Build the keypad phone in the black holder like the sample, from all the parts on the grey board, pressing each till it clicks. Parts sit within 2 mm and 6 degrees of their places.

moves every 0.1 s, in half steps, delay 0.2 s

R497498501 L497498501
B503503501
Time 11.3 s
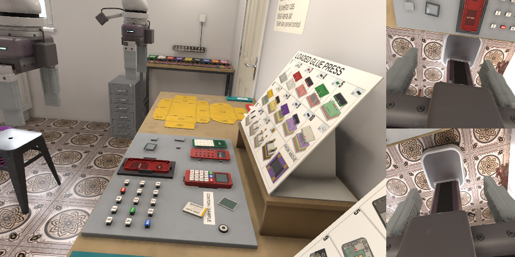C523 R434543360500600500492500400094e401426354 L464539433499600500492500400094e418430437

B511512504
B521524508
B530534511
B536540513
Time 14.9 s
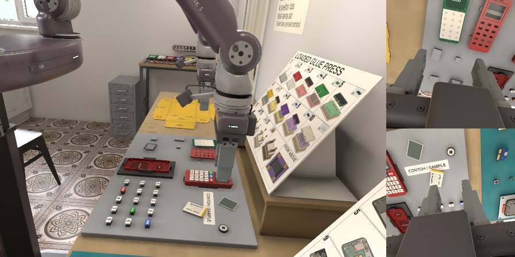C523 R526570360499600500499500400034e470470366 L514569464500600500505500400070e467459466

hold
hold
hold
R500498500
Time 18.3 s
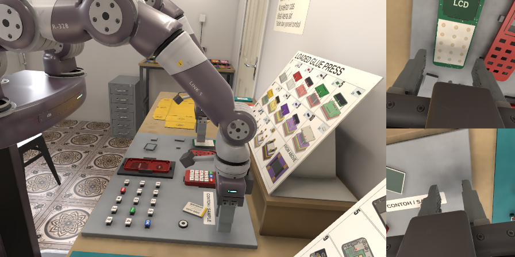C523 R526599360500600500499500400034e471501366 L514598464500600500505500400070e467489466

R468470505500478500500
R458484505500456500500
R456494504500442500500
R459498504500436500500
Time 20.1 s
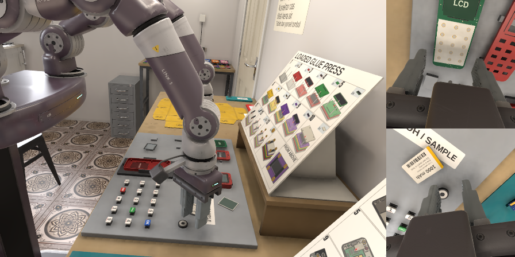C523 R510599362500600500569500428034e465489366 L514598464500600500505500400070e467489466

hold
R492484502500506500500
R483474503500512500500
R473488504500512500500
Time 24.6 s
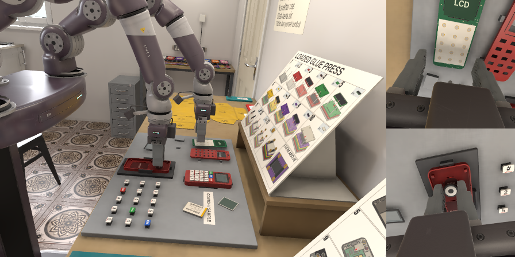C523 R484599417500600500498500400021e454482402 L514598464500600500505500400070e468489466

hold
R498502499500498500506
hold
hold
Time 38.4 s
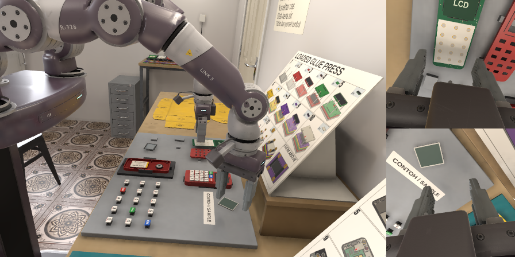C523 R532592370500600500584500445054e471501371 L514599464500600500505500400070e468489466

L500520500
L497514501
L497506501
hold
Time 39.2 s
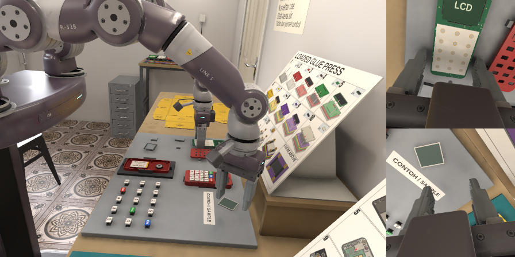C523 R532592370500600500584500445054e471501371 L514605464500600500506500400058e469493466

hold
L497494501
L497476501
L495456497
L477448480500502500500
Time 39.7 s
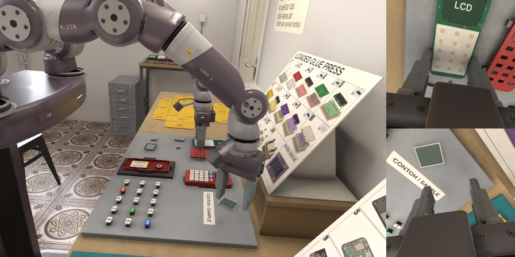C523 R532592370500600500584500445054e471501371 L514603464500600500506500400055e469492466

L457452456
L440470440500502500500
L430488428499504502500
L427498426499504502500
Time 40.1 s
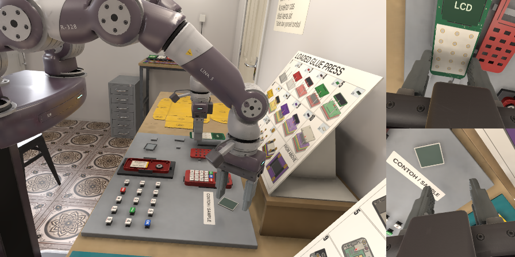C523 R532592370500600500584500445054e471501371 L506594456501600500504500400055e463482461

L427500426499504502500
L427500426
L425500425499502502500
L425500425499504502500
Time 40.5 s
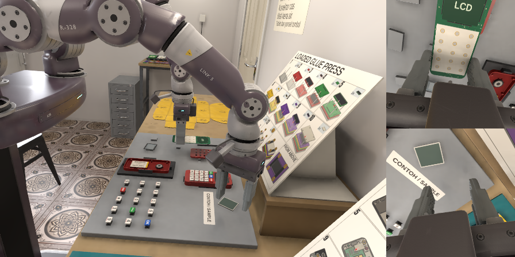C523 R532592370500600500584500445054e471501371 L493593442501600500502500400055e456477451

L427498426
L429500427499504502500
L434502433
L451512452497502501500
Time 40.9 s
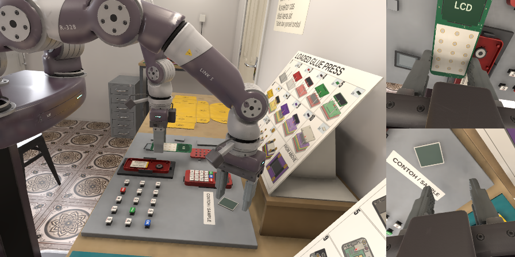C523 R532592370500600500584500445054e472501371 L478593427500600501500501400055e448474440

L469520471
L485514487
L495504497
hold
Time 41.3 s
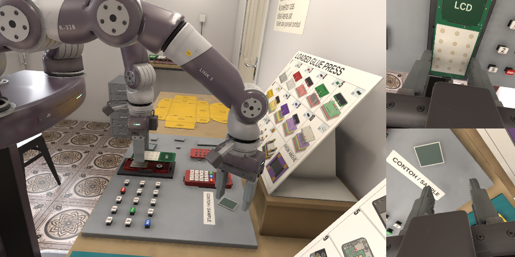C523 R532592370500600500584500445054e472501371 L469596417500600500498500400055e445476434

hold
L491502503
L483508503
L481510504
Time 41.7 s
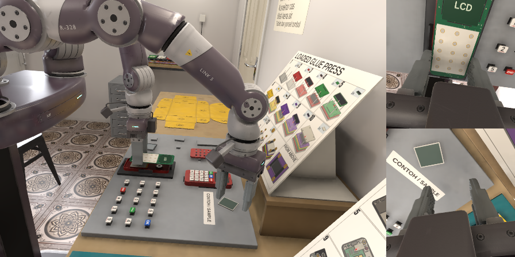C523 R532592370500600500584500445054e472501371 L469597417500600500498500400055e445476434

L481508504
L489510502
L494512501
L499512502
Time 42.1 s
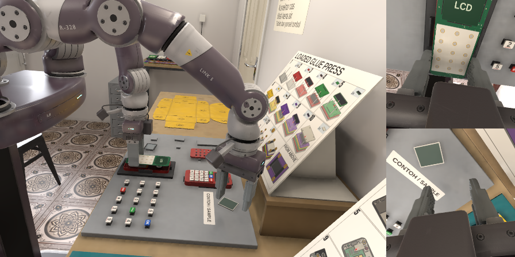C523 R532592370500600500584500445054e472501371 L466599418500600500498500400055e445477433

L499508502500500500510
L499504502
hold
hold
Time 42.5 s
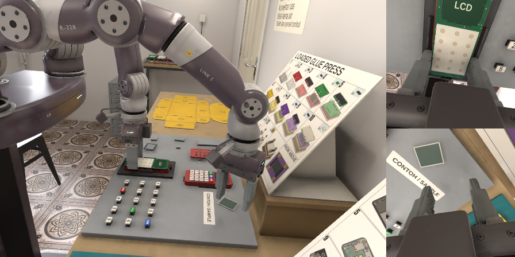C523 R532592370500600500584500445054e472501371 L466601418500600500498500400065e446479432

hold
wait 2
L497498501500500500496
hold
hold
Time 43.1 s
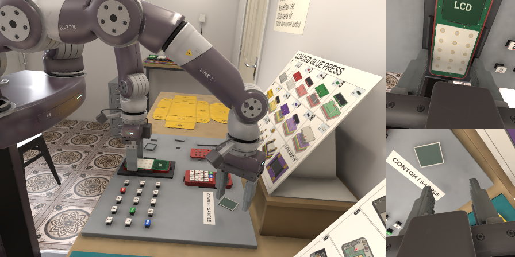C523 R532592370500600500584500445054e472501371 L466601418500600500498500400061e446479432

L499498502
L499490502
L502484501
L519488501
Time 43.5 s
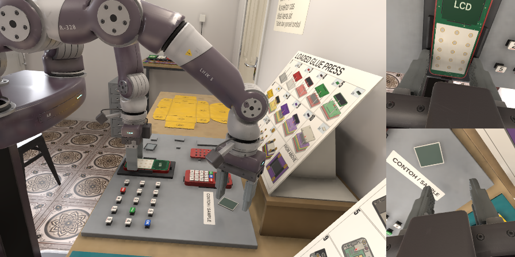C523 R532592370500600500584500445054e472501371 L466601418500600500498500400061e446478432

L538496501500500500460
L542502502500500500460
L533504501500500500460
L517500500501500498475
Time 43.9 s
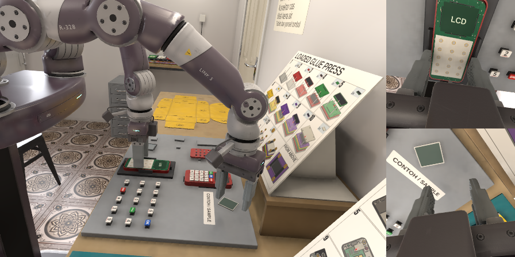C523 R532592370500600500584500445054e472501371 L472600418499600500499500400025e448479434

L504498501
hold
hold
hold
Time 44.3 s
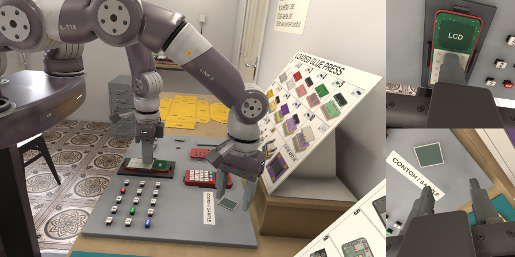C523 R532592370500600500584500445054e471501371 L475600417500600500499500400000e449480434

hold
L499506502
L498514503
L498518503
L497520501
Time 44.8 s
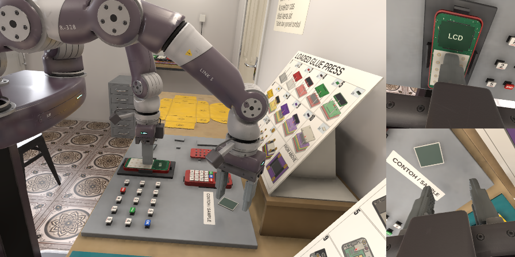C523 R532592370500600500584500445054e472501371 L475601417500600500499500400000e450481433

R499498502
L498520503
L498518503
hold
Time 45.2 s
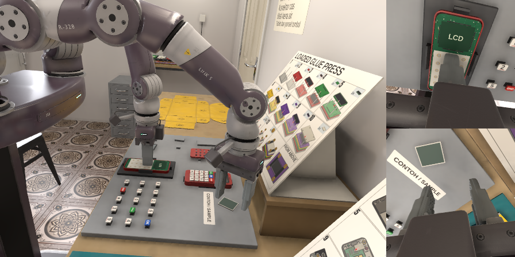C523 R531592370500600500584500445054e472501371 L475602417500600500499500400000e450481433

L498514503
L498496503
L502474508
L522456527
L543452551498500499540
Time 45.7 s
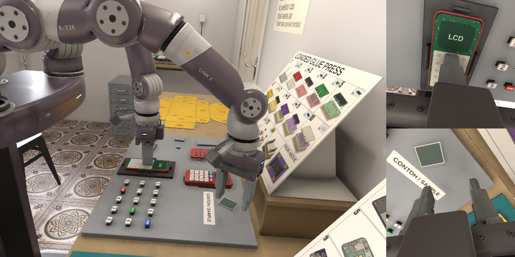C523 R532592370500600500584500445054e472501371 L475600418500600500499500400000e449480434

L557468570500500500540
R498500506 L568484578500500500540
R499502519 L573492581500500500537
R500504536 L571494580
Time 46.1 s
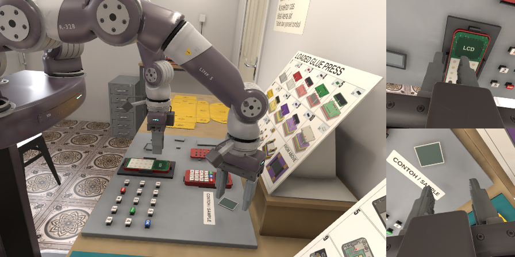C523 R532592370500600500584500445054e471501371 L487593431500600499499499400050e453476445

R497510554 L570492579
R497518561 L569492580
R498526542 L570492579
R500530517 L566494574
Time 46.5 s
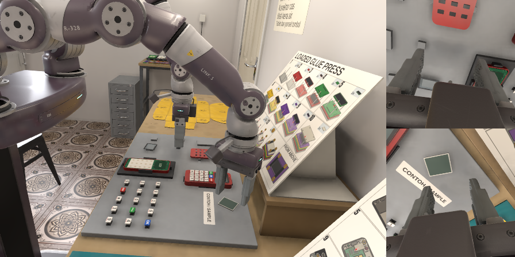C523 R532594380500600500584500445054e472503377 L502592448499600499499499400076e460479456

R498520503 L551504556
R497506501 L535512538
L516510518
L503502507
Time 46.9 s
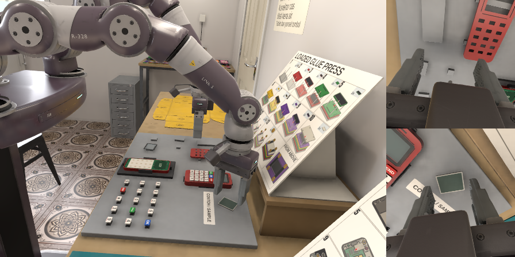C523 R532599382500600500584500445054e473506378 L513592459499600499499499400076e465485464

hold
L497498501501500498500
R498498499
hold
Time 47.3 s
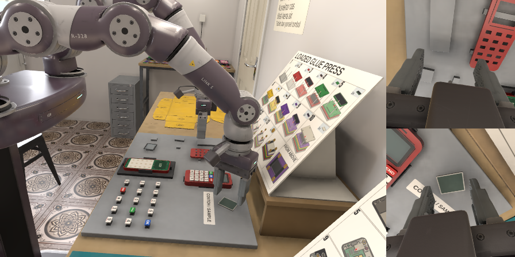C523 R532599383500600500584500445054e473506378 L514593461500600499499499400076e466486464

R498500499
R498508499 L498498499
R497518501
R497520501
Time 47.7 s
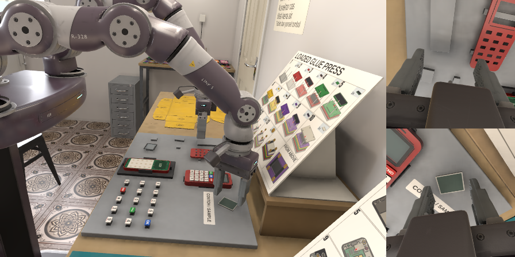C523 R532600382500600500584500445054e473507378 L514593461500600500499500400076e465485464

R497518501
R498512499
R500506500499500497484
hold
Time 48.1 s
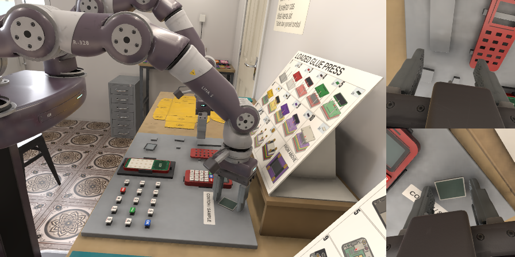C523 R532604382500600500584500445054e473510378 L514593461500600500499500400076e465486464

R497498501500500500500
hold
R498494499
R498474499500502500496
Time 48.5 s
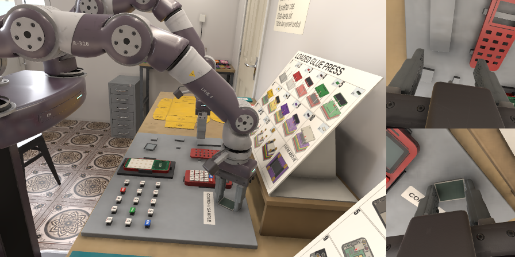C523 R532604382500600500584500445041e473510378 L514593461500600500499500400076e466486464

R492452504500506500500
R468444522500522500500
R443452541500540500500
R423470556500550500500
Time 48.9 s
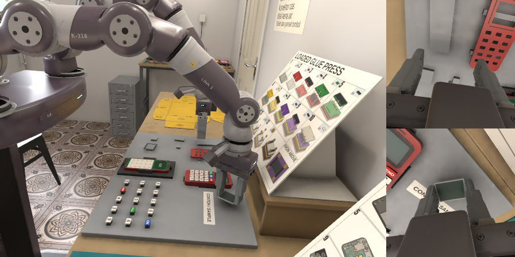C523 R530596384501600500579499439041e471502379 L514593461500600500499500400076e465486464

R412488561501552503500
R408498564501552503500
R409500566502552501500
R409500566502552501500
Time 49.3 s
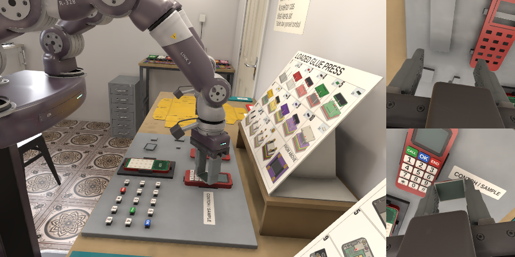C523 R510593398501600499547499412041e463488387 L514593461500600500499500400076e466486464

R407498565501552503500
R408500564501550503500
R416504559502546501500
R439514543502534501500
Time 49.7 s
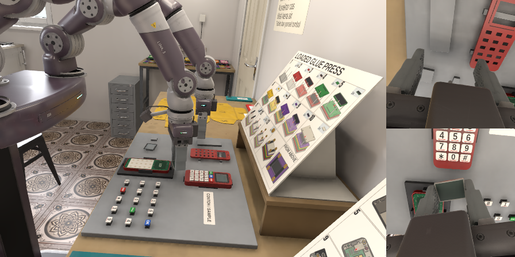C523 R494593410501600499516499401041e455480396 L514593461500600500499500400076e466486464

R462522525502520501500
R480518511502510501500
Re509502508 Le500504500
R498500499500500500500
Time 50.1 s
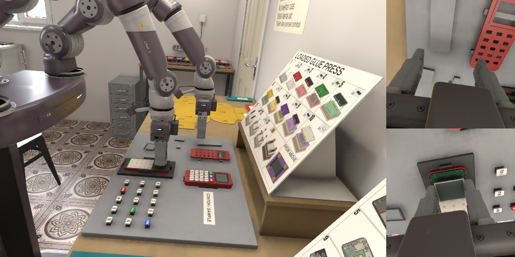C523 R485597417500600500498500400041e452480401 L514593461500600500499500400076e466486464

hold
R498498499
hold
R497504501
R499510502
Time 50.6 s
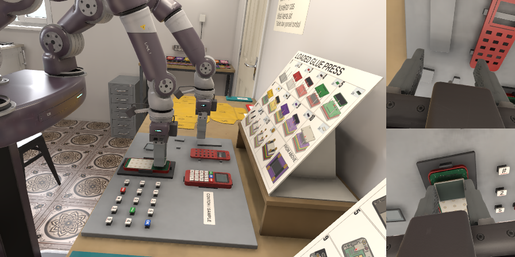C523 R485597417500600500498500400041e453480401 L514593461500600500499500400076e465486464

R499512502
R498510499
R498506499
R498502499500500500510
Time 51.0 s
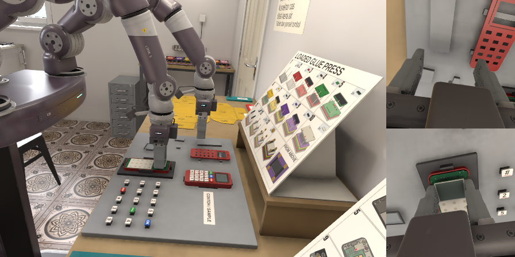C523 R485600417500600500498500400041e454482402 L514593461500600500499500400076e465486464

R498500499500500500505
hold
R498492499
R498488499
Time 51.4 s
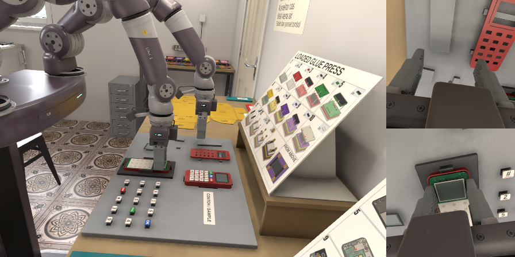C523 R485600417500600500498500400046e454482402 L514593461500600500499500400076e465486464

R498490499
hold
hold
hold
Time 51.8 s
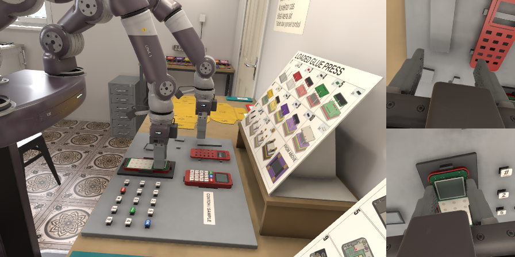C523 R485598417500600500498500400046e454481402 L514593461500600500499500400076e465486464

R497498501500500500460
R497498501500500500460
R498498499500500500472
hold
R498502499
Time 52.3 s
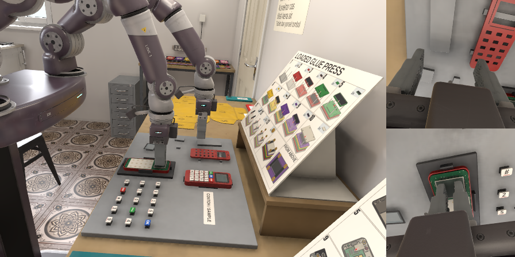C523 R485598417500600500498500400000e454481402 L514593461500600500499500400076e465486464

R499510502
R499516502
R498518499
R498522499
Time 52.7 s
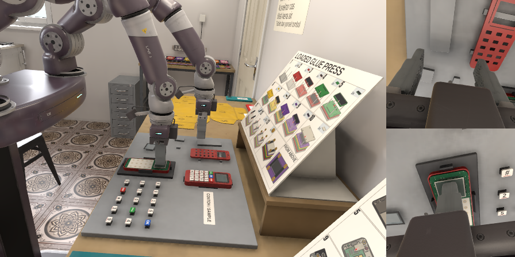C523 R485599417500600500498500400000e454482402 L514593461500600500499500400076e465486464

hold
hold
R498496496
R496472488
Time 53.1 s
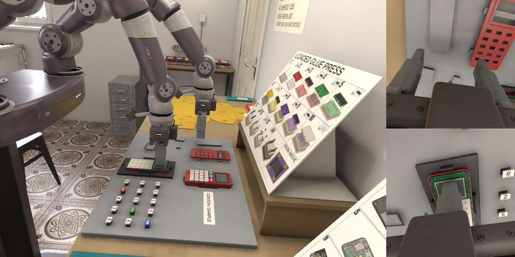C523 R485600417500600500498500400000e454483402 L514593461500600500499500400076e466486464

R490460457
R479464420501500498524
R472480399
R472492392 L497498493
